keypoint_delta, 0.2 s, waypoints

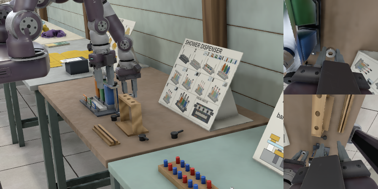R -170 449 1726, 2 100 1, -72 2 -69, 42. L -90 558 1924, 1 100 0, 95 -1 32, 30. Base. Camera 615, -2 28 96, 100 7 0

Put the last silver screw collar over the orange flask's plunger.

R537504470506501493495501507 L501450500467500493527499506 B500500500
